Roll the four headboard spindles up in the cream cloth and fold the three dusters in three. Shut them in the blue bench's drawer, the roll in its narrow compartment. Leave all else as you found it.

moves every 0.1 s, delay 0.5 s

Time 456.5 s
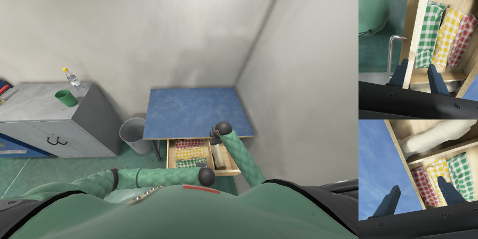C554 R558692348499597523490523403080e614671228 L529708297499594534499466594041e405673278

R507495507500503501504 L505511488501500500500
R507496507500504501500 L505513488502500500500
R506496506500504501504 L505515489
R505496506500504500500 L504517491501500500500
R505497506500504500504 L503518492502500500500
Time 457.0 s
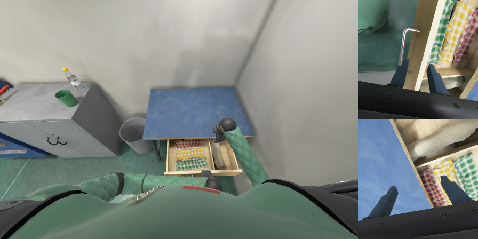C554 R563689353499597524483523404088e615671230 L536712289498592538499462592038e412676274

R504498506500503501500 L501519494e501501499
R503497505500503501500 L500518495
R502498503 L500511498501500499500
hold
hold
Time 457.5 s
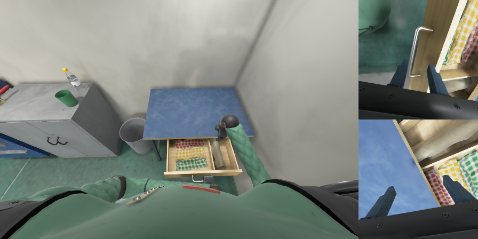C554 R567688357499597524477523406100e613672233 L538720284498591541499459591038e414678270

hold
R499498499 L499508504
L498517508
L498519509
L499517509
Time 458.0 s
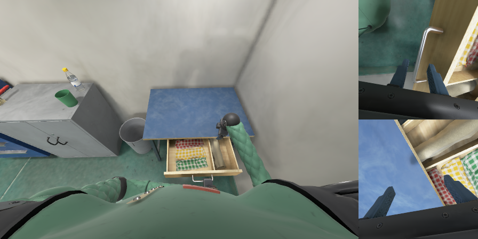C554 R569688359499597524473523406100e612672234 L539727282499591542499458591038e414678269

L499515508
L499513506
L499508503
L499504502
L500501501
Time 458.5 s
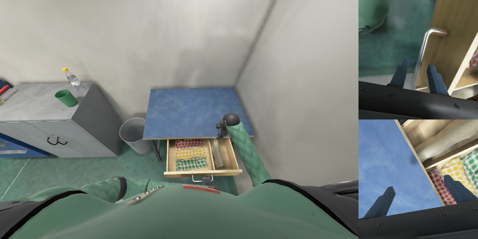C554 R569688359499597524473523406100e612672234 L539734285499591542499458591038e414678269

hold
L499499499
L499499499500500500497
hold
hold
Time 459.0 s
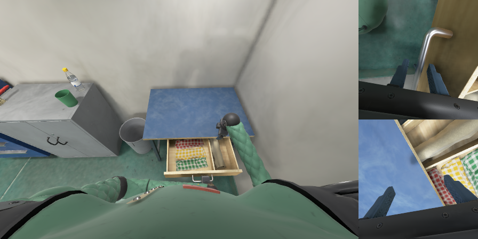C554 R569687359499597524473523406100e612672234 L538739288499591542499458591038e414678269

L499499499500500500497
hold
L499499499500500500497
hold
L499499499500500500497
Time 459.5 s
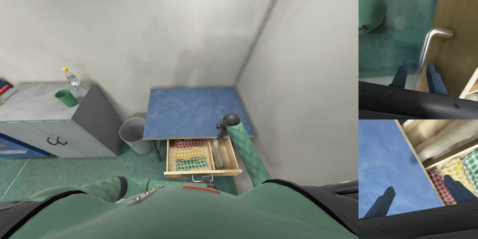C554 R569688359499597524473523406100e612672234 L539739288499591542499458591035e414678269

hold
hold
L500498500500500500497
L500498500500500500497
L500499499500500500497
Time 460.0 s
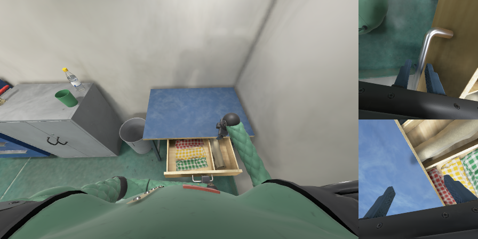C554 R569688359499597524473523406100e612672234 L538739288498591542499458591025e414678269

hold
L499499499501500500497
hold
L499499499500500500497
hold
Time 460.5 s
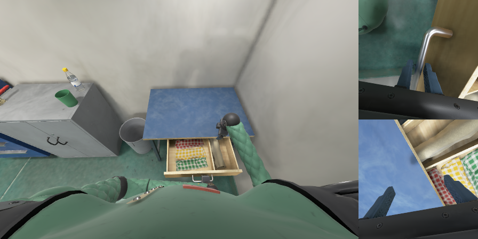C554 R569688359499597524473523406100e612672234 L539739288498591542499458591019e414678270

hold
L499499499500500500497
L499499499500500500497
L499499499500500500497
hold
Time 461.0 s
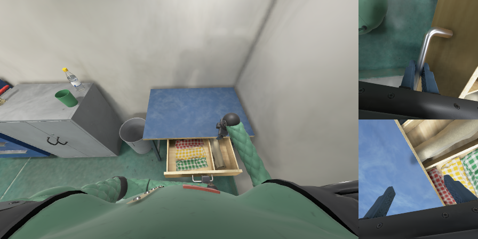C554 R569688359499597524473523406100e612672234 L539739288498591542499458591014e414678269

hold
L499499499500501500500
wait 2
L499499500501501500500e501498506
L499499502
L499499504501501500500
L499499507502501500500
L499499508
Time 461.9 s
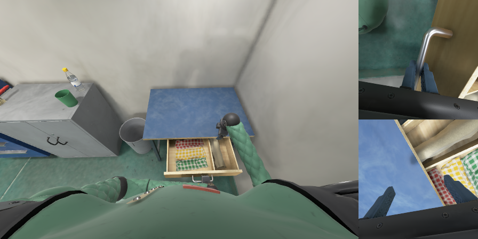C554 R568688359499597524473523406100e612672234 L538739288498591542498458591012e414678269

L499499510
L499499511502501500500
L499499514504501500500
L499499516504501501500
L499499519504501501500
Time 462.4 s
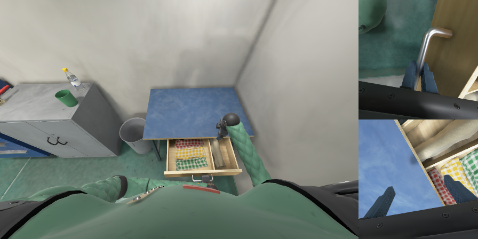C554 R568688359499597524473523406100e612672234 L538739290499590543499457590012e414678271

L499499521504501500500
L499499521504501500500e501496514
L499499521504501500500e502496515
L499499522504501500500e502496514
L499499522504501500500e502496512
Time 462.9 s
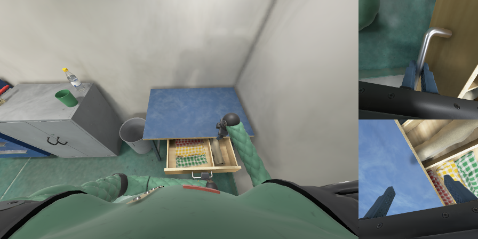C554 R569688359499597524473523406100e612672234 L538739296498588547499453588012e415677273

L499499522504501501500e502495512
L499499523505501501500e503495512
L500499524505501500500e502495513
L500499524505501500500
L500499524505501500500
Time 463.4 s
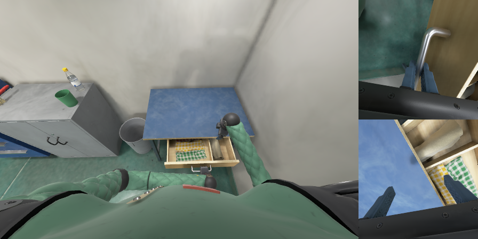C554 R569687359499597524473523406100e612672234 L538739307498585552499448585012e415675279

L500499525505501500500
L500499525504501501500
L500499525504501501500
L500499525505501500500e503494515
L500499526505501500500
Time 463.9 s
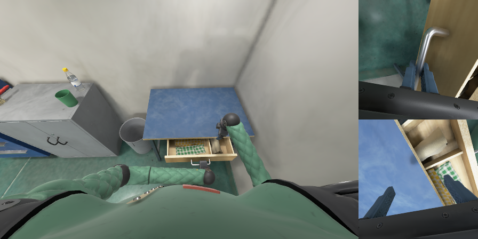C554 R569688359499597524473523406100e613672234 L538739319498581559499441581012e416673284

L500499526505501500500
L500499526504501501500
L500499524504501501500
L500499522505501500500
L500499520505501500500
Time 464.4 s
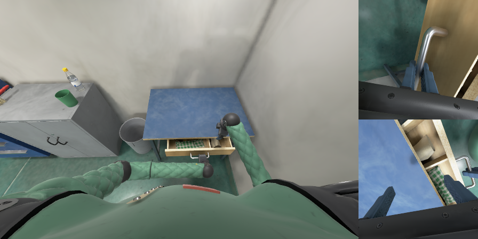C554 R569688359499597524473523406100e613672234 L538739331497576565499435576012e417671289

L500499517e504494512
L500499515
L501499513501502501500
L501499512
L501499510501501500500
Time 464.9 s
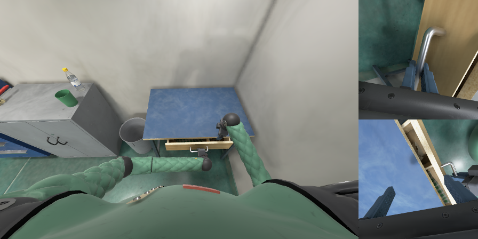C554 R569688359499597524473523406100e613672234 L538738344497571571499429571012e418669294

L501499508
L501499505
L501499504
L501499503
L501499503
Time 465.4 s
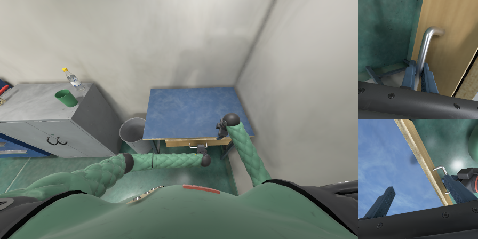C554 R569688359499597524473523406100e613672234 L537738354497568573500427568012e419667298

L501499502
L501499502
hold
hold
hold
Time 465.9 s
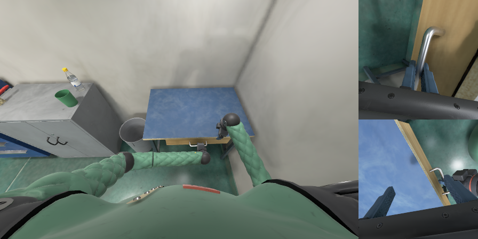C554 R569688359499597524473523406100e613672234 L537738357497567574499426568012e419666299

L501499500
L501499502
L501499503
L501499503
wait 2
L501499502501501501506
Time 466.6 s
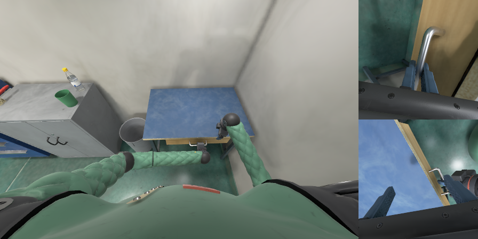C554 R569688359499597524473523406100e613672234 L537738358497567574499426568012e419666299

L501499500501501501524
hold
L500499498
hold
L499498497
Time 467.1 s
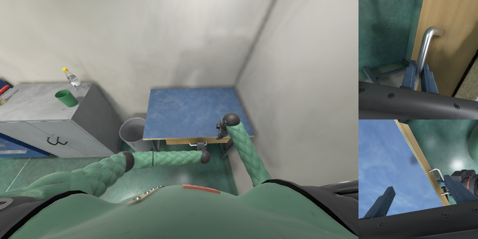C554 R569688359499597524473523406100e613672234 L537738359497568574499426568012e419666300

L500495494
L500491490
L500486484500500500503
L500483479500500500504e496501499
L500481478e496500499
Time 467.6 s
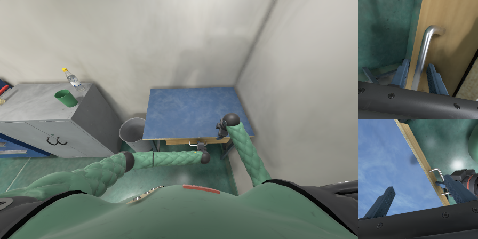C554 R568688358499597524473523406100e612672233 L537738358497567574500426567036e419666299

L500479480499500500510e496500498
L498479482496500500500e495500498
L495480484493500499510e492499499
L489480485492500499500e487498500
L485479486492500500510e484497500
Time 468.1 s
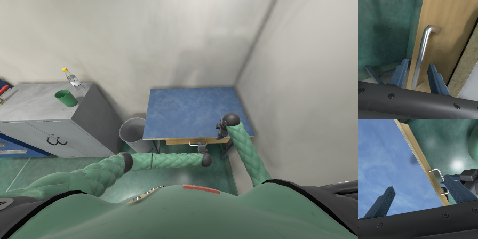C554 R568687359499597524473523406100e612672234 L538732351497567574500426567040e418667298

L479478486491499500500e479496499
L475477485491500499510e476494499
L470476486491500500500
L467475487491500500510
L464474487491499500500
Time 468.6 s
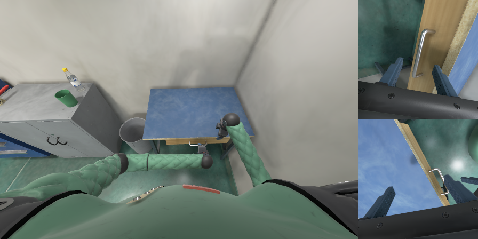C554 R568688359499597524473523406100e612672234 L535722342498574567500433574069e412666297

L461472488491500500510
L458471488491500499500e460484498
L458473490492500500500
L472482494495499500500
hold
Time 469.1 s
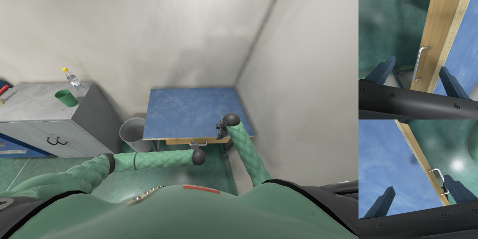C554 R569688359499597524473523406100e613672234 L520710335498585553500447585090e398663295

L500498499
L500499500
hold
hold
hold
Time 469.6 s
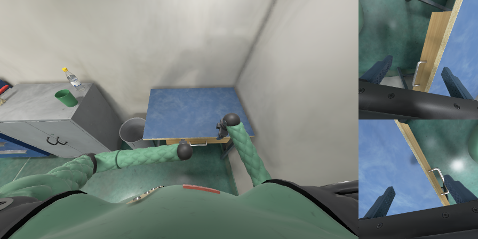C554 R569687359499597524473523406100e613672234 L503698331499591542499458591100e380657293

L498499500
hold
hold
hold
hold
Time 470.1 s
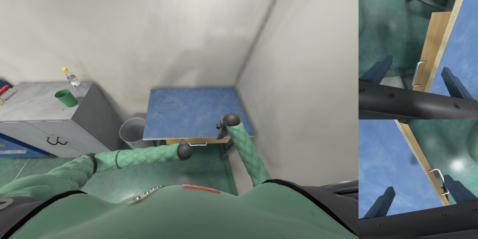C554 R569688359499597524473523406100e613672233 L503698331498591542499458591100e379657293

hold
hold
hold
hold
hold
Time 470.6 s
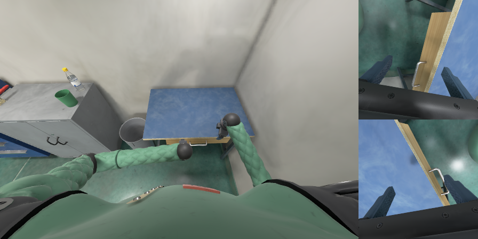C554 R569688359499597524473523406100e613672234 L503698331498591542499458591100e379656293

hold
hold
hold
hold
hold
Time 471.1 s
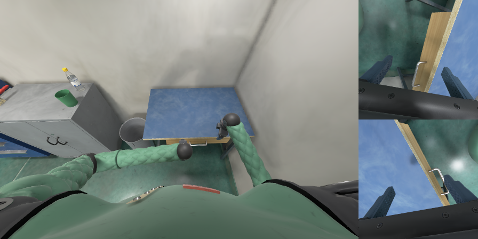C554 R569688359499597524473523406100e613672233 L503698331498591542499458591100e379656293

done
